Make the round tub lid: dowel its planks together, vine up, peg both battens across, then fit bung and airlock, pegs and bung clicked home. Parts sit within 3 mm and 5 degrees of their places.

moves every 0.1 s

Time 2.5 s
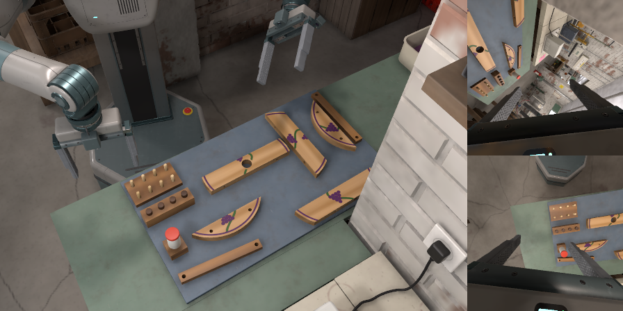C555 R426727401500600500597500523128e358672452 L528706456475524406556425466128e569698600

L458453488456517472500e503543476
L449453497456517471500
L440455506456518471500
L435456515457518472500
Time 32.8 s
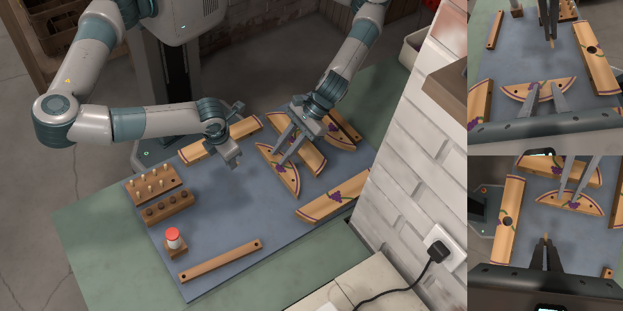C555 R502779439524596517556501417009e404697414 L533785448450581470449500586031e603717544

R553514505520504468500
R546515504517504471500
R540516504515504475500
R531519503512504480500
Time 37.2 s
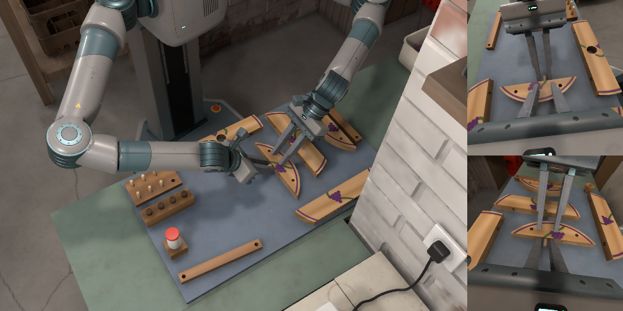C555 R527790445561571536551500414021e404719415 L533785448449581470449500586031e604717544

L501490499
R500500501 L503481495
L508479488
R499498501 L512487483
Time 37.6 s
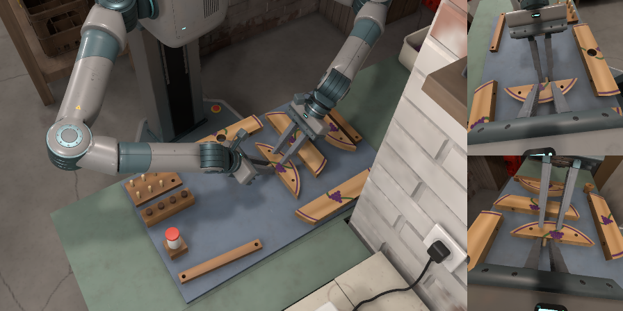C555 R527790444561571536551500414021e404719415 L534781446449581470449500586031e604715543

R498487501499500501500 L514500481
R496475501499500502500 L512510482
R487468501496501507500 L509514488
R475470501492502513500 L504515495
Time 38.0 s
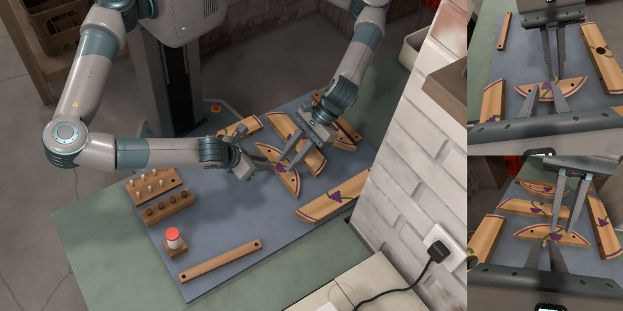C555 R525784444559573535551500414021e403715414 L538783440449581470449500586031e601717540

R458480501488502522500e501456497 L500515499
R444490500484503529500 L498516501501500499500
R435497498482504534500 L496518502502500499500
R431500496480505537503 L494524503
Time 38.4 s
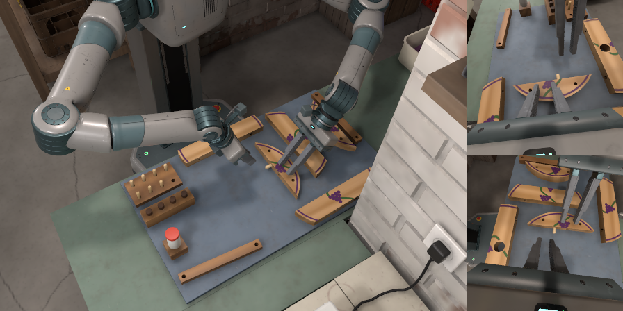C555 R509779445537590521548500412021e403701414 L538785440450581470449500586031e600718539

R430501495480505538500e531465498 L494525503
R430501495481504539500e539466499 L494525503503501500500
R429501495482504539500
R430501495482504539500
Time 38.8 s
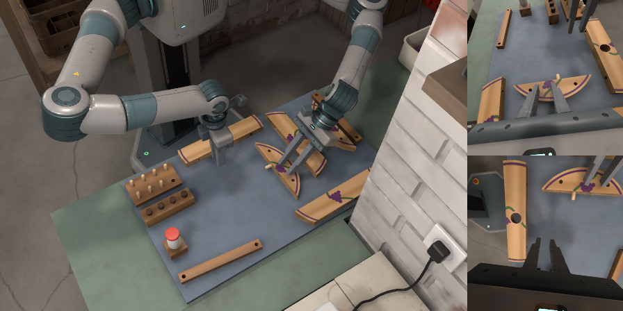C555 R487779444497600499543500410024e413690413 L538785440449581470449500586031e600719539

R433500495483504537500
R437499496485503535500
R444499496487503531500e542495503
R451499497489503528503
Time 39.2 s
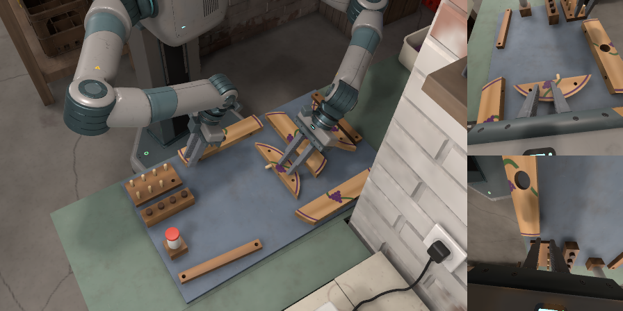C555 R466779443460590482539500408024e426686414 L538785440449581470449500586031e600719539

R459500497491503524500 L494525503
R465500498493502520500
R472500498494501516500
R479500498496501512500
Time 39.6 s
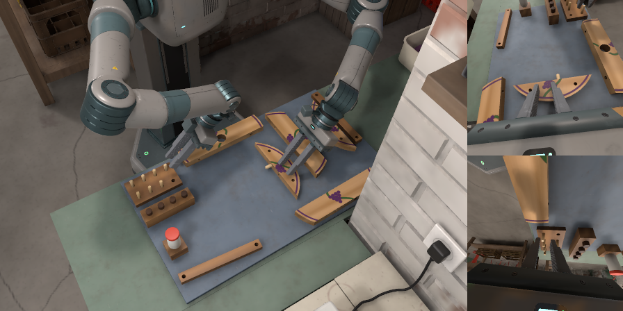C555 R454779442439576476536500407027e435687414 L538785440449581470449500586031e600719539

R487500499497501508500
hold
hold
hold
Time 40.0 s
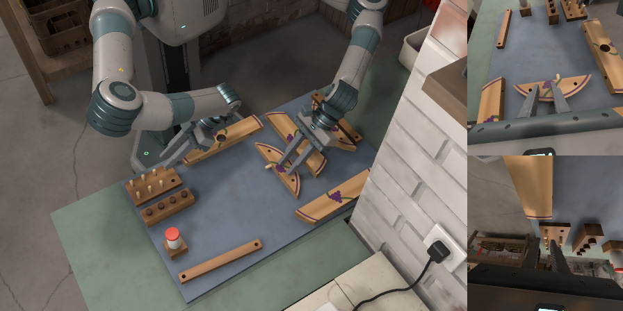C555 R450779442434570474536500407027e437689415 L538785440449581470449500586031e600719539

hold
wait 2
R499509499
R499516499
R499519499
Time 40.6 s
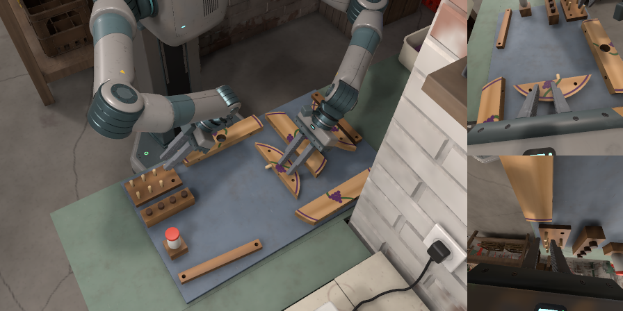C555 R450782442434570475536500407027e438690414 L538785440449581470449500586031e600719539

R500515499
R500509499
R500505499500500499474
hold
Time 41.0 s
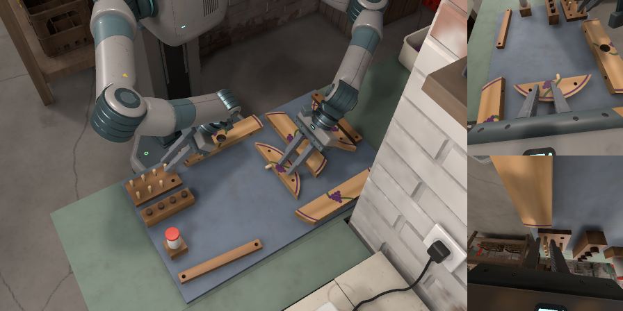C555 R450785442434571474536500407010e438693414 L538785440449581470449500586031e600719539

hold
R500501499501500500500
hold
hold
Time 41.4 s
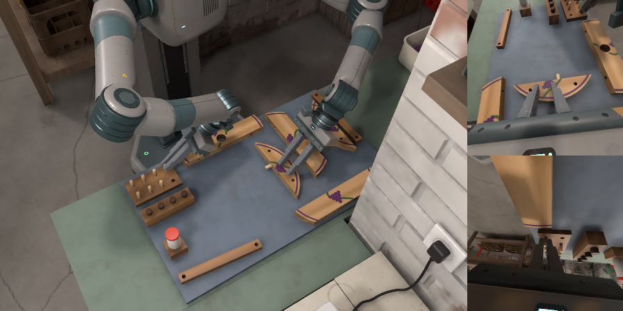C555 R450785442434571475536500407009e438693414 L538785440449581470449500586031e600719539

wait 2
R500499499
R500487499
R500472499
R503459498501499498500e489467503
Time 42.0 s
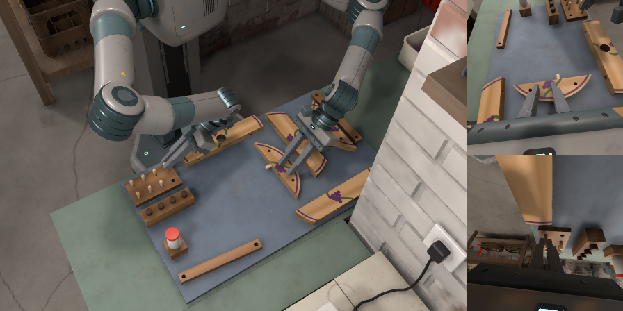C555 R450781442434571475536500407009e437691414 L538785440449581470449500586031e600719539

R508454496501499496500
R519465492503499491500
R531480488506499486500
R548497483510498478500
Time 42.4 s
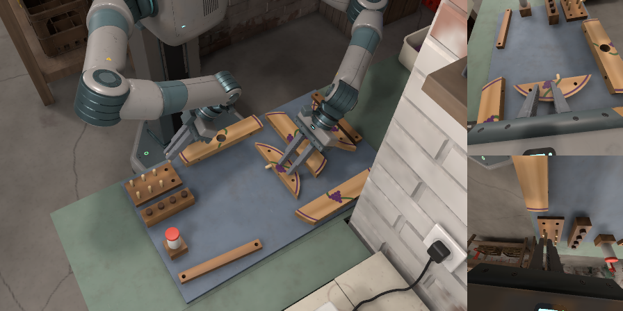C555 R456769440441577476537500407009e431680415 L538785440449581470449500586031e600719539

R562508479513497470500
R572514478515496464500e461512497
R577516479517495461500e457520496
R578517482518495459500e459526497
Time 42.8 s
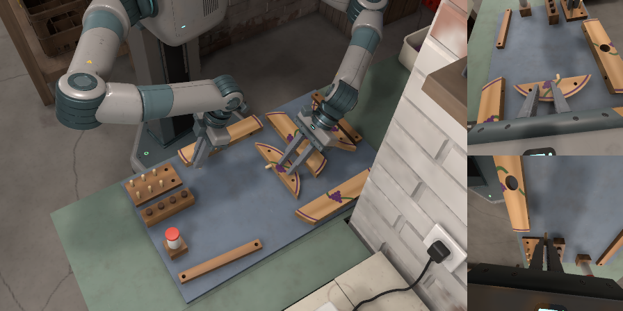C555 R477772434472596489540501408009e420683414 L538785440449581470449500586031e600719539

R578517485518495459500
R575517489519495459500
R572517493519495459500
R566516497519496461500
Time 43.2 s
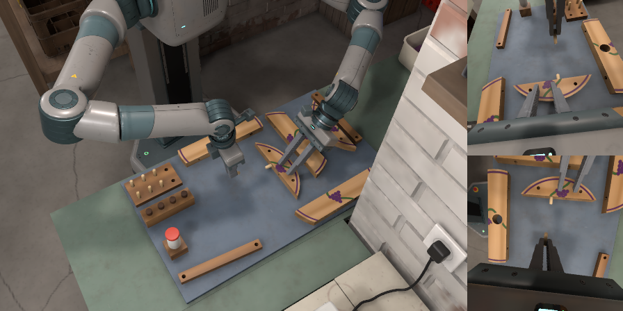C555 R502778431516598511546502411009e409695413 L538785440449581470449500586031e600719539

R560516500518497463500
R552515503517497468500
R544515504515498472500
R533518503512499478500
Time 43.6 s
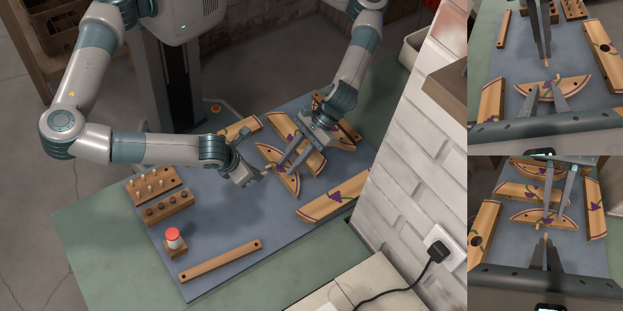C555 R520782432549582530551501414009e404710414 L538785440449581470449500586031e600719539

R523521502508499484500
R514521502505500490500e501525503
R508517501e504513501
R503511500501500498500e502508501
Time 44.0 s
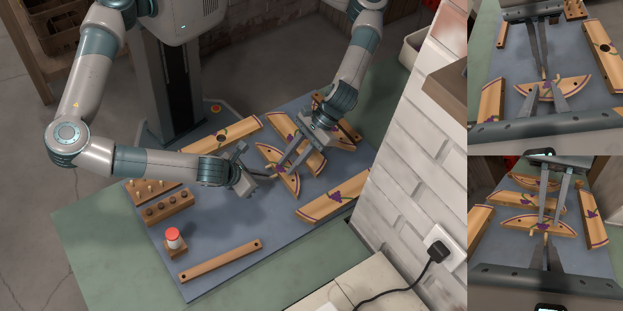C555 R526788432560571536551500414009e404719415 L538785440449581470449500586031e600719539

R501506500e502503500
hold
hold
hold
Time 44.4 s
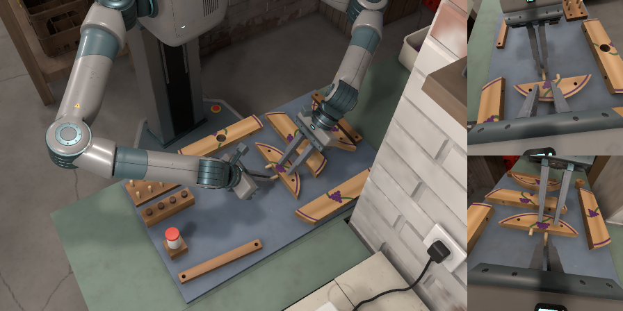C555 R527790433561571536551500414009e404720415 L538785440449581470449500586031e600719539

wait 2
R502501501
R505501502501501500500
R508501504501501499500
R509500506501500499500
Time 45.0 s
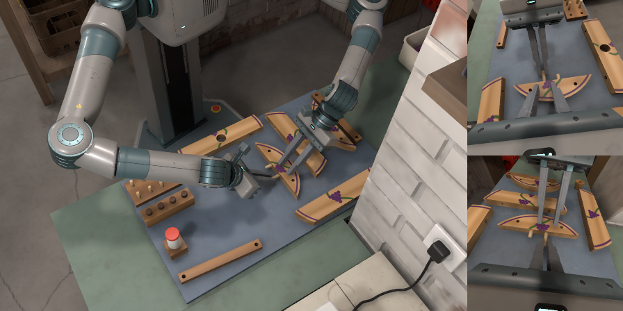C555 R528790433561570536551500414009e405720415 L538785440449581470449500586031e600719539

R511500508501499498500
R514499511
R516499513
R518499514501499498500
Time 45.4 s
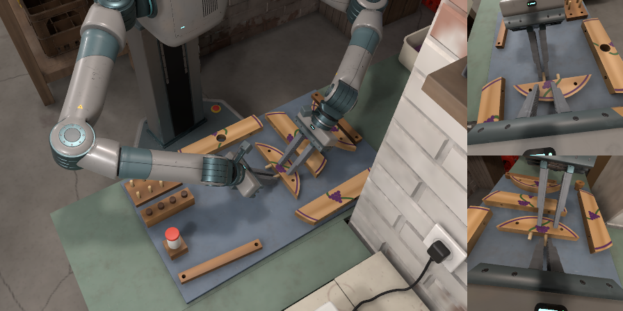C555 R529790434561571536551500414009e407720415 L538785439450581470449500586031e600719539

R518499514
R519499515
R517499514
R514499512502498497500
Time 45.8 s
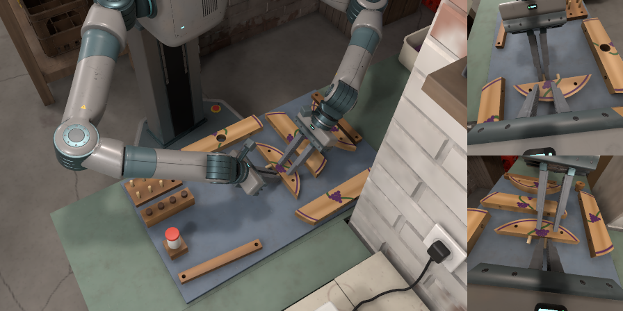C555 R532790436561571535551499414009e409720414 L538785439450581471449500586031e600719539

hold
hold
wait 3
R505500505501500499500 L493527503
R501501500501500500500 L492528503
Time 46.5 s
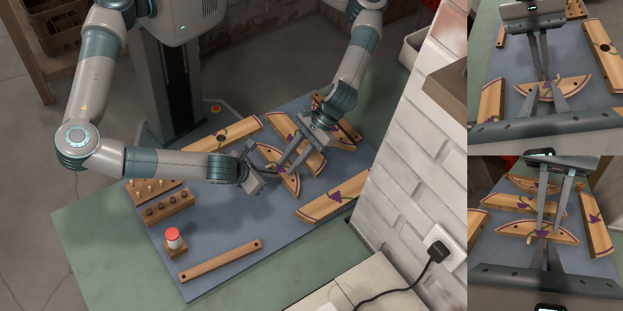C555 R532790436561571536551499414009e410720414 L538785439450581470449500586031e600719539

R500501499
R500501500501500500512
hold
hold
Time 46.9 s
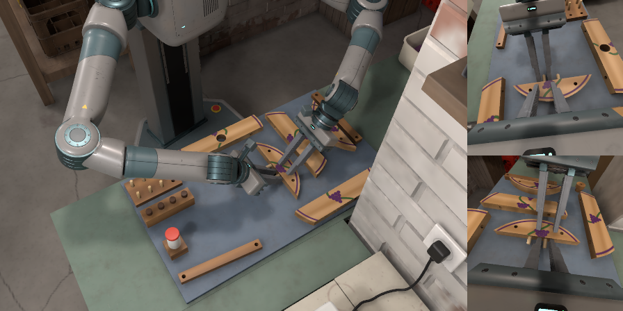C555 R532790436561571536551500414021e409720414 L538785440449581470449500586031e600719539

hold
R500500499500500501500
R493501495497500506500
R485502490493500512500
R480502486490500517500e513467495
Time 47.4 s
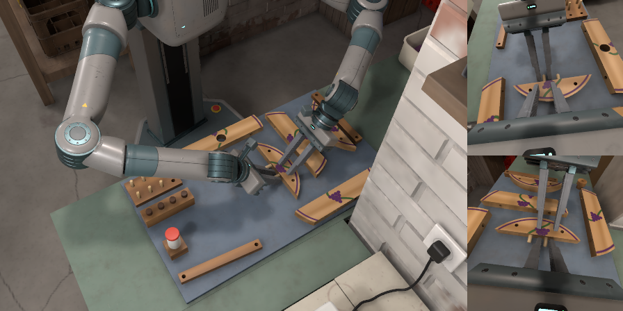C555 R530790435557575534551500414021e410718414 L538785440449581470449500586031e600719539

R479502486488500519500e519464495
R485502489488500520500e527467496 Le494509494
R491502493488500520480
R497501496488500521500
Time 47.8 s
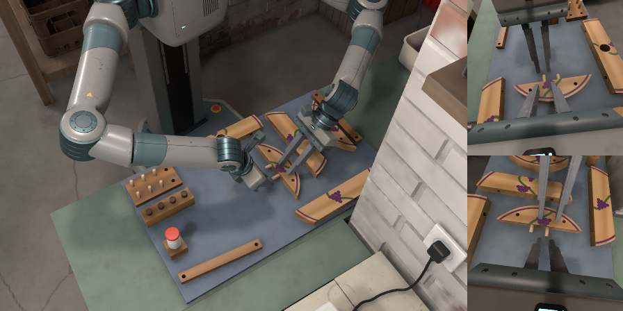C555 R525791432539589523551500414009e417707412 L538785439449581470449500586031e600718539

R499502498489500520500
R501501499492500514500
R502501500
R503501501
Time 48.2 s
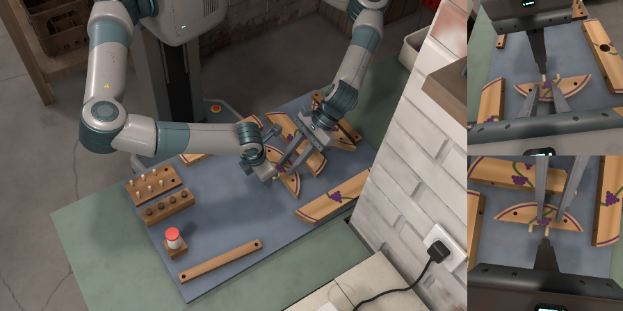C555 R525791432523596514551500414000e429701413 L538785439449581470449500586031e600718538

R506500502500499500500
R511499506501499498500
R514499509501498497500
R516499511502499496500
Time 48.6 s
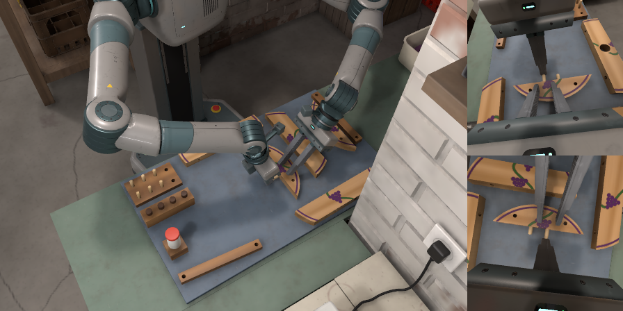C555 R526791432523596514552500414000e431701413 L538785439449581470449500586031e600718538

R518497512
R518497512502499496500
hold
hold
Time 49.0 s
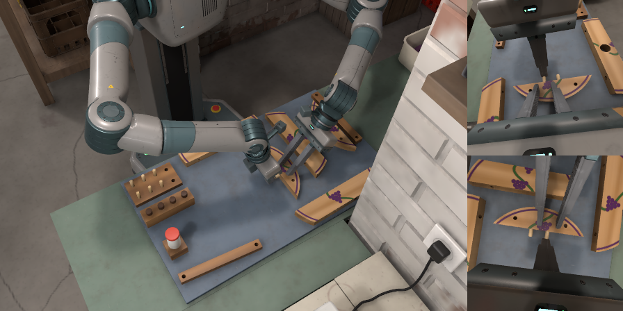C555 R527791433523596514552500414000e432701413 L538785439450581470449500586031e600718538

hold
hold
hold
hold
R507500504501500497500 L496514502501500500500
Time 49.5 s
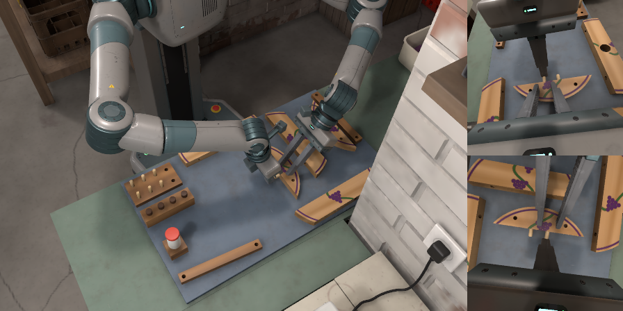C555 R527791433522597513552500415000e433701413 L538785439450581470449500586031e600718538

R500501500501500499500 L498501501500500500500
R497500498500501500500 L500488504
R494496498 L503476509501501499500
R494484499500500499500 L510467524502504495500
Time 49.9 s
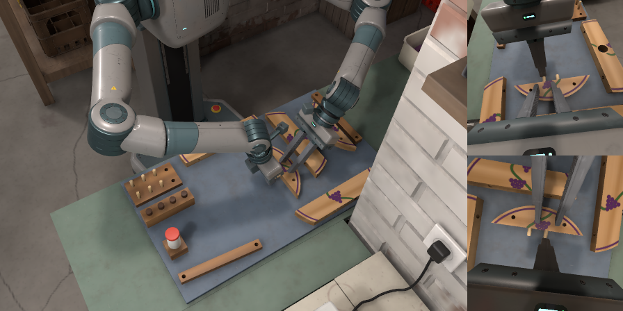C555 R527791432521597513552500414000e432701413 L539782441450582471449500586031e601716540

R496473502500497499500e496486500 L516467541504507491503
R503469509500490501500e509482502 L524473559506511487500
R509473516499481502510 L531478571508513484506
R515483524497472504509 L536480578508515483500e518463536
